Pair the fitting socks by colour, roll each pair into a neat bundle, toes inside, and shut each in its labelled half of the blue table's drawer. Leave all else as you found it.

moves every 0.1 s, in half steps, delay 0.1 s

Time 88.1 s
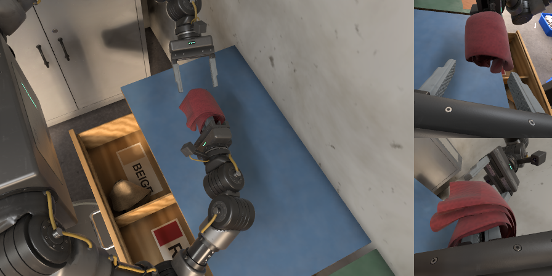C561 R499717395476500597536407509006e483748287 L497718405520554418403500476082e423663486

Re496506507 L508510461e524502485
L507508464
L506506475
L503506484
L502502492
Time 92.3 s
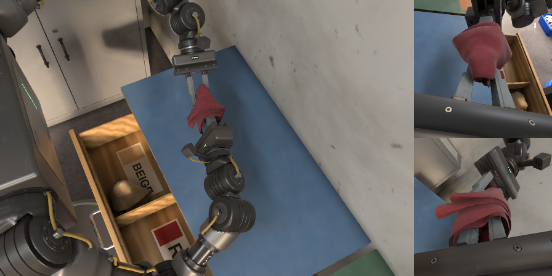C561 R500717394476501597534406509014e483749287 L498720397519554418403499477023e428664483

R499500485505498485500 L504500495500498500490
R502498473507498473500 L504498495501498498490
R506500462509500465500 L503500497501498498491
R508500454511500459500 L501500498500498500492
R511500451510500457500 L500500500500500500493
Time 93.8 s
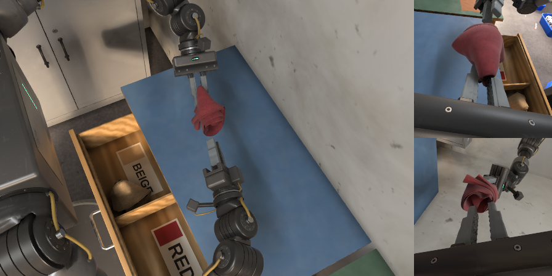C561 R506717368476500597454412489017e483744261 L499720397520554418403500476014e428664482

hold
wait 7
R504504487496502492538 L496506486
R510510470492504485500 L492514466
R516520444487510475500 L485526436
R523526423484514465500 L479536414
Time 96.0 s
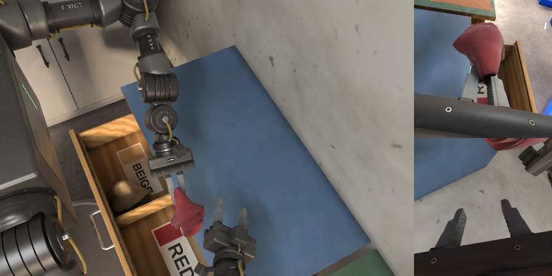C561 R518730333507531595414453522055e471730228 L486749333527560424406500466014e458690442

L476576417511484504500
L481592441511484504500
L483612467510486503500e489572438
L485622487510486503500
L489620496508488502500
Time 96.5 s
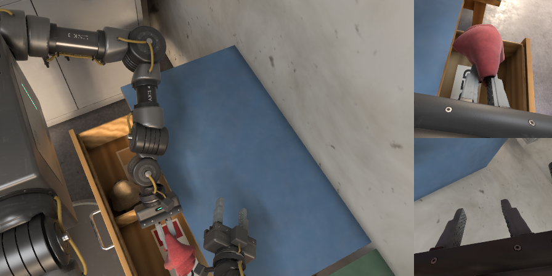C561 R518730333507531595415453522055e471730228 L481773316534567434411500455013e458708422

L490610499506490502500
L494592500504492501500e461574485
L494576500e461568490
L492560499e470550490
L489546496e476534488
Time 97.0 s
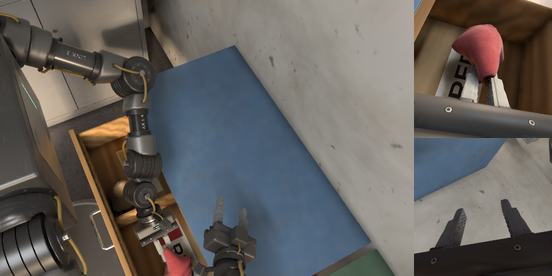C561 R518730333507531595415453522055e471730228 L479798315536570439414500449013e449725417

L482536492e474536490
L476528488e471538493
L476518488e475532494
L480514491
L485510493
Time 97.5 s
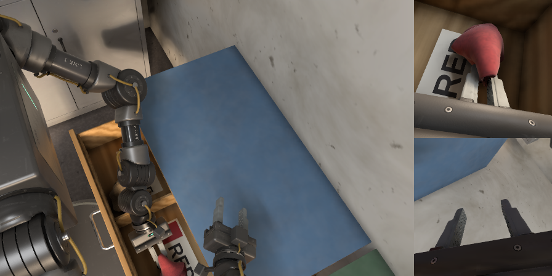C561 R518730333507531595415453522055e471730228 L474806313537570439414500449013e443733415

L489506494500500500540
L492502498502500501540
L498500499500498500540
L500500500500498500539
hold
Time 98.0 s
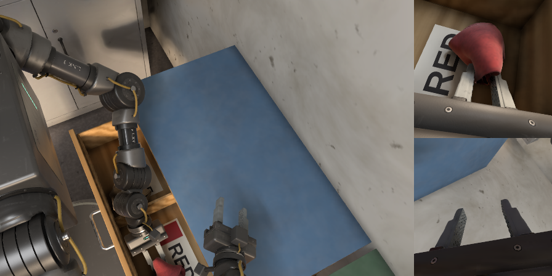C561 R518730333507531595415453522055e471730228 L472807312537570439414500449031e443734414

hold
hold
hold
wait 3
L500484500
L500464500
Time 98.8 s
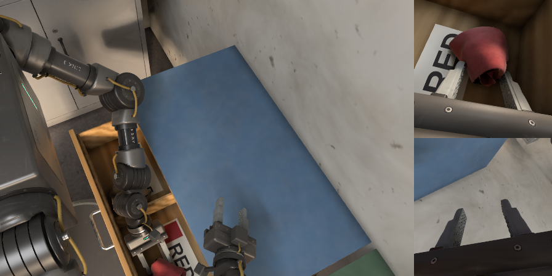C561 R518730333507531595415453522055e471730228 L472806312537571439414500448055e443733414

L500434500
L501412503
L497394501497496503500
L491392503493488508480
L474408510484474518500
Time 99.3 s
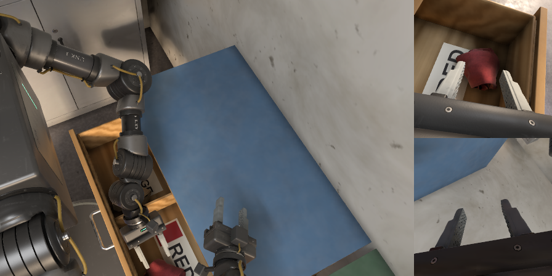C561 R518730333507531595415453522055e471730228 L471784312538570439416497445052e449725420

L453430521473460525500
L426460533464446535500
R499498502 L407482540458438539500
L404494538456440538500e341624550
L408500538459444537500e291634530
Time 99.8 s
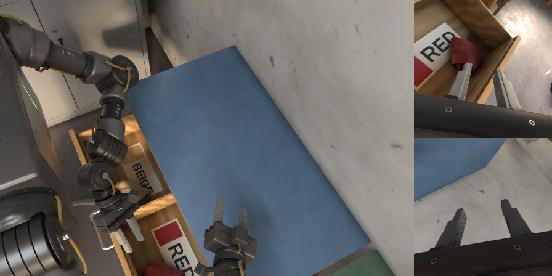C561 R518730333507531595415453522055e471730228 L453773320547562437455456423035e428743432

L407504542457446537500e264620508
L401506548452442537500e253588492
L397508553450438539500
L392506556447438540500
L392510554445438541500
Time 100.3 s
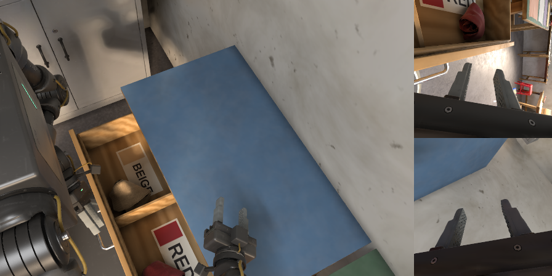C561 R518729333507531595415453522055e471730228 L429773330557554438508422438035e381761432

L403516549444440539500
L423530538440442537500e403470534
L455554523438446535500
L488574511443454532500
L512588502454462527500
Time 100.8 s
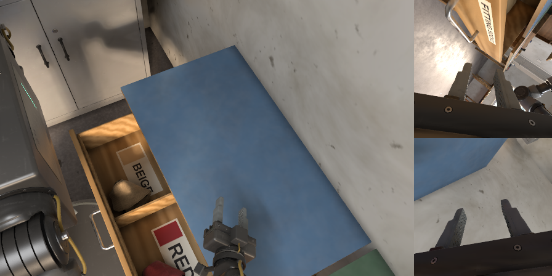C561 R518729333507531595415453522055e471730228 L410784339572543445555417507035e348756438

L521582498467474519500
L518562497480484510500
L509536499492494506500
L503516499497498503500
L502504501
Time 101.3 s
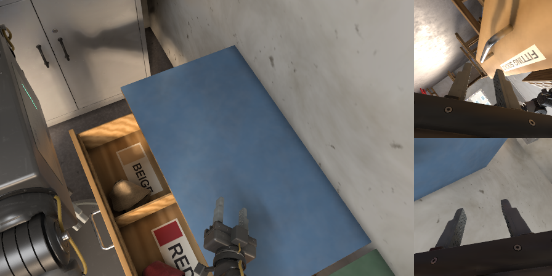C561 R518729333507531595415453522055e471730228 L414798339575540448560425529035e350758435

hold
hold
L506504496
L513510492500498500500
L524516485502496501500
L531522476502494501500e522514463
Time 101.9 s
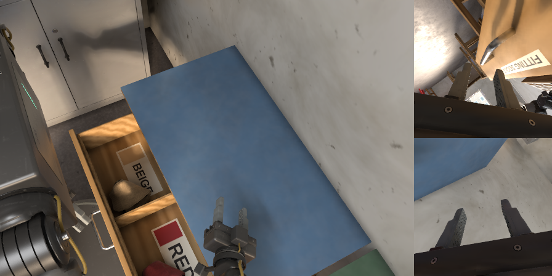C561 R518730333507531595415453522055e471730228 L417800337576540449560425529035e351759432

L536526474500494500500
L535526476500494500500
L525520481501496503500
L517512487501496503500
L508506494
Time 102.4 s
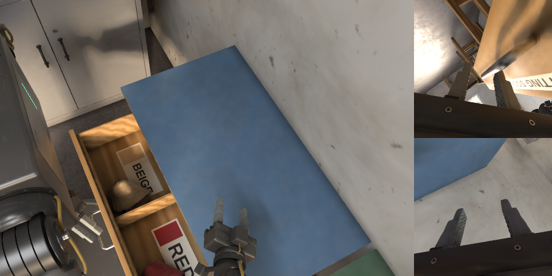C561 R518730333507531595415453522055e471730228 L424805332578541452559425531035e356762424

hold
hold
L500500500500500500465
hold
hold
hold
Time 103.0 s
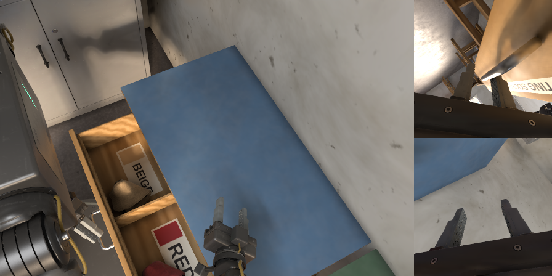C561 R518729333507531595415453522055e471730228 L426805331579540453558425532014e356762422

L494510500
L496508501
L497504501500500500500
L508504507
L522502516501500498500
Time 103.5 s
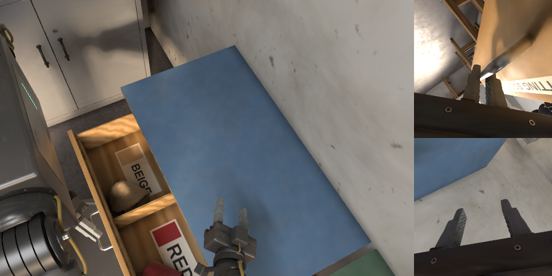C561 R518730333507531595415453522055e471730228 L425804331578541453558425531010e356762423

L550502529
L569502541
L587502551
L592500553
L596500556
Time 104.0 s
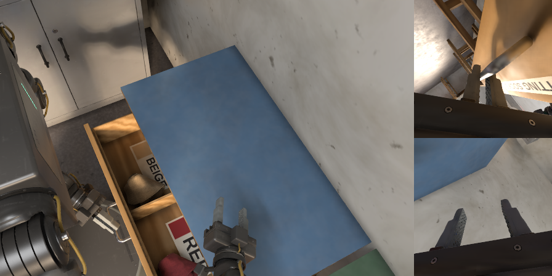C561 R518729333507531595415453522055e471730228 L442804340578540452558425531010e367762430

L594500555
L588500553
L576500545502502501500
L560500536502506501500
L546500525501506503500
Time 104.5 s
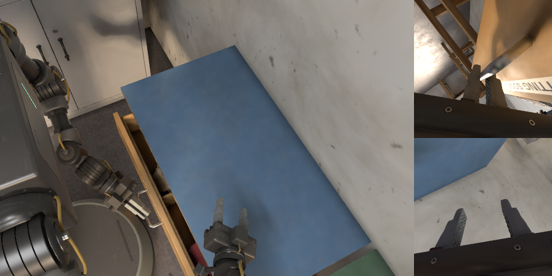C561 R518729333507531595415453522055e471730228 L463804351578540451558425531010e381759438

L532500519502506501500
L523500514502504501500
L516500509
L514500509502502501500
L510500507
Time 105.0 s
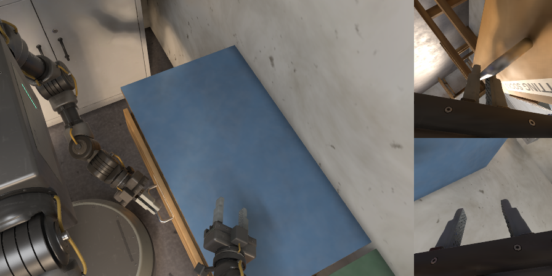C561 R518729333507531595415453522055e471730228 L468804354577540450559426531010e384758441

L508500507502500501500
L508500507
L510500507500500500500
L510500507
L508500507
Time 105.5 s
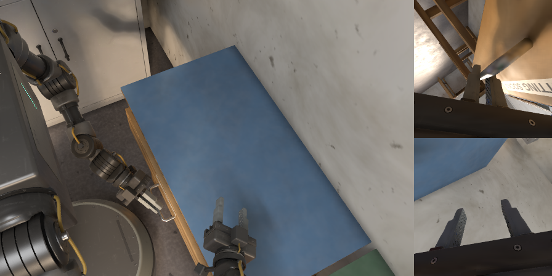C561 R518729333507531595415453522055e471730228 L469804354577540450559426532010e385758441

L508500507
L508500507
hold
L507500504
L507500504
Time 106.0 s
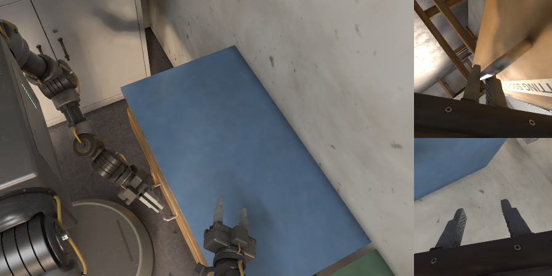C561 R518729333507531595415453522055e471730228 L470804355577540450559426532010e386757441

hold
L505500504
hold
hold
L500500500500500500500
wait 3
L500500500500500500523
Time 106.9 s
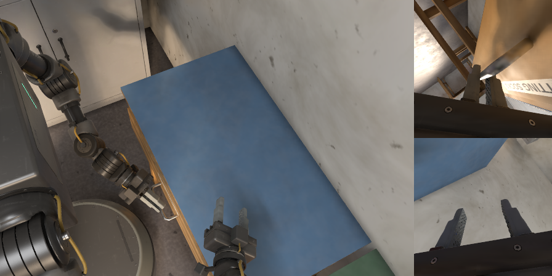C561 R518729333507531595415453522055e471730228 L471804355577540450559426532010e386757441

hold
hold
hold
hold
hold
L497498503
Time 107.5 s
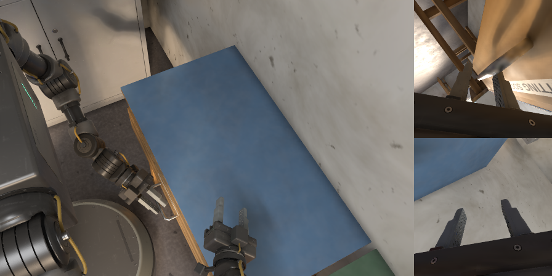C561 R518730333507531595415453522055e471730228 L471804355577540450559426532033e386757441

L493494508
L484490516
L470482522501500498500
L457476530501500498533
L447466535
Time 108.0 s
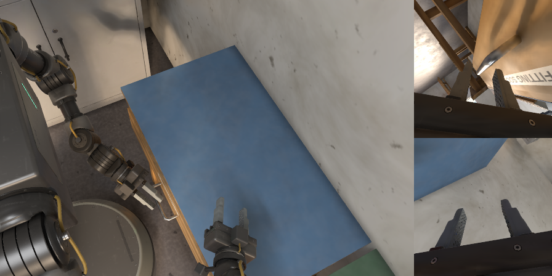C561 R518730333507531595415453522055e471730228 L465801360577540450559425531033e381756447

L441460540500500500500
L444456539
L451460535
L463468524
L476480515
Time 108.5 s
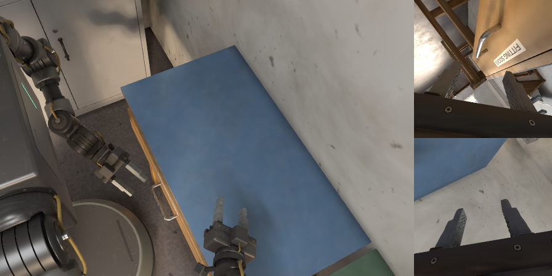C561 R518729333507531595415453522055e471730228 L452792368577540450559425531066e370751456

hold
hold
hold
hold
L503502505500494500460
L505508510500488500460e494508487
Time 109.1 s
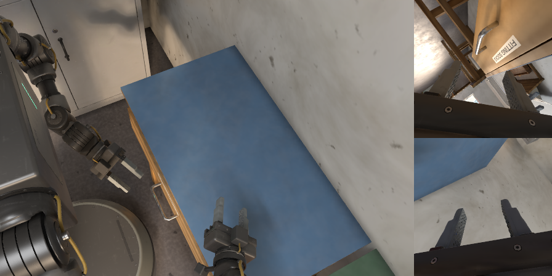C561 R518730333507531595415453522055e471730228 L450790369577540451559425531066e367749458

L509516518500478500460e484516472
L512520527499468497460e472524457
L513524531499462497460
L514528536501458498470
L512528535501458498500
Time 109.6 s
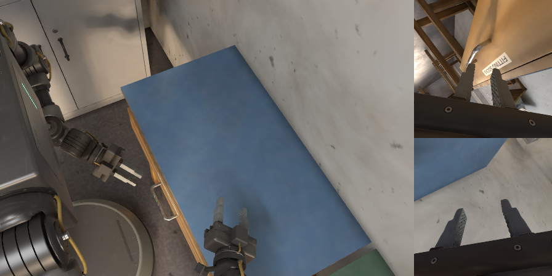C561 R518730333507531595415453522055e471730228 L453795376588539471548425545018e361755447

L509526532501462498500
L507518523500472500500
L505512516500480500500
hold
hold
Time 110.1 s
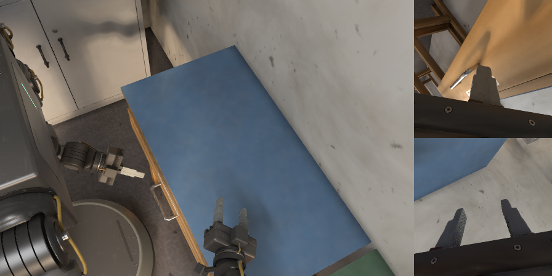C561 R518729333507531595415453522055e471730228 L455800382592538494534425556000e357759435

hold
L500500500
L502500501
L504500501
L505500504
L505500504
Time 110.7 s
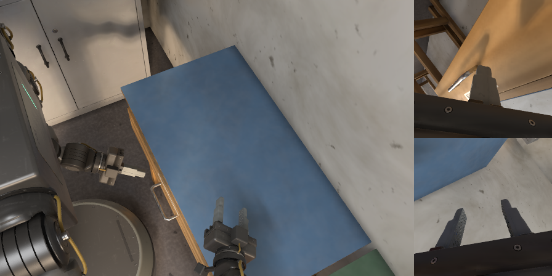C561 R518730333507531595415453522055e471730228 L455800382592538495534425556000e357759435

L507500504
L508498502
L508498502
L507500504
L507500504
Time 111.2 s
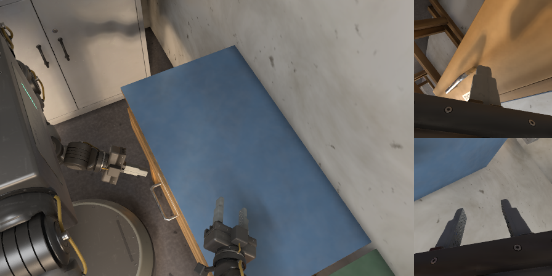C561 R518730333507531595415453522055e471730228 L457800383592538495534425556000e359759436

L505500504
L505500504
L507500504
L507500504
L506500502
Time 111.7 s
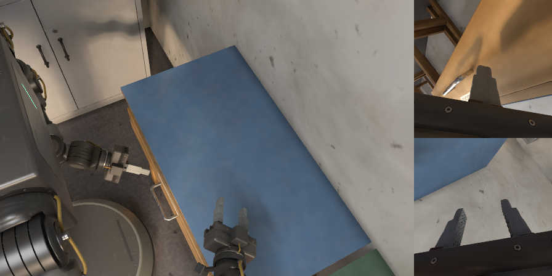C561 R518729333507531595415453522055e471730228 L459800384592538495534425556000e359759437

L506500502
L508500502
L507500504
L507500504
L507500504
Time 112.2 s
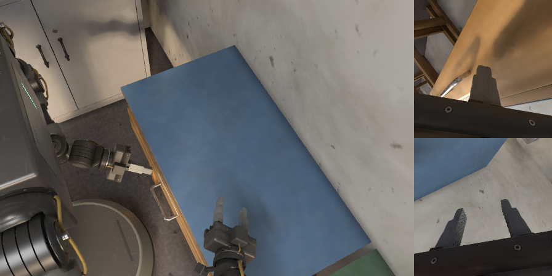C561 R518730333507531595415453522055e471730228 L461800385592538494534425556000e361759437

L507500504
L507500504
L507500504
L511500506
L510500507
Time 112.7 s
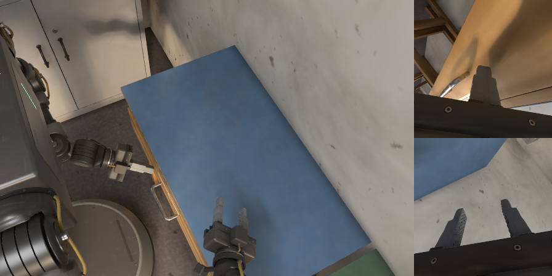C561 R518729333507531595415453522055e471730228 L462800386592538494534425556000e362759438

L510500507
L509500505
L509500505
L507500504
hold
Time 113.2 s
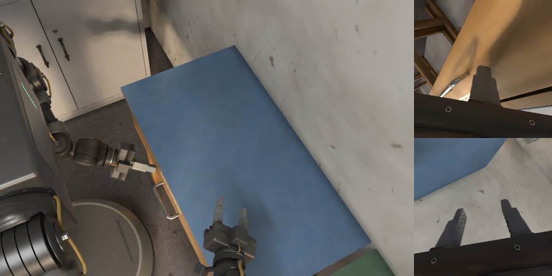C561 R518729333507531595415453522055e471730228 L463800386592538494534425556000e363759438

hold
L497498503
L486494504501498498540e494496504
L466488502500500500540e479494508
L447484502500500500540e463492511
L433480506500500500540
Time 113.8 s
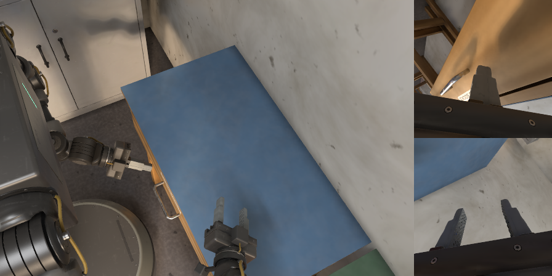C561 R518730333507531595415453522055e471730228 L457798387592538495534425556012e358758440

L431476512500500500540
L436474515500500500540
L440476517
L454482513
L470488507
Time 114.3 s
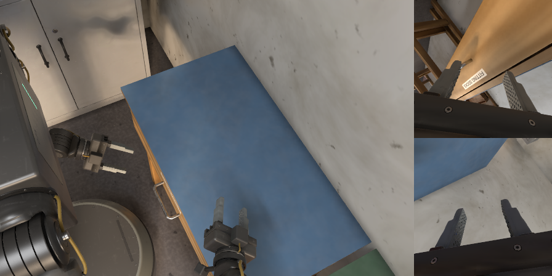C561 R518729333507531595415453522055e471730228 L441791390592538494535425556066e346753445

hold
L497498503
hold
hold
hold
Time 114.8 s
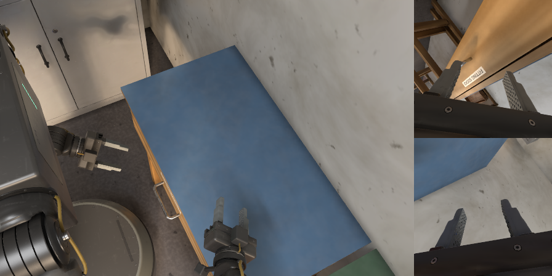C561 R518730333507531595415453522055e471730228 L439791391592538495534425556066e344752446

hold
hold
hold
hold
hold
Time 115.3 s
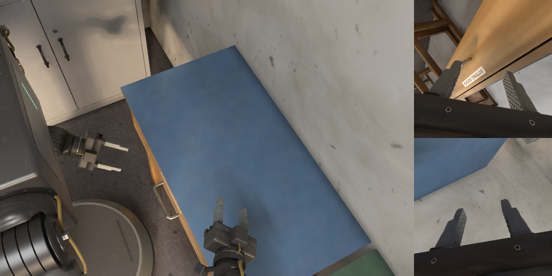C561 R518730333507531595415453522055e471730228 L439791391592538495534425556066e344752446

hold
hold
hold
hold
hold
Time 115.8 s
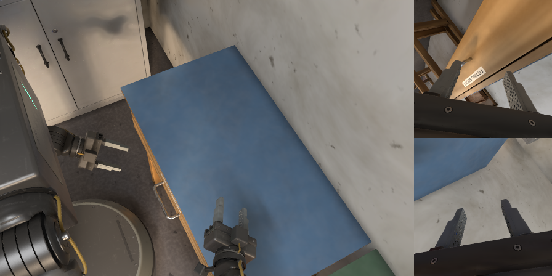C561 R518729333507531595415453522055e471730228 L439791391592538495534425556066e344752446

done
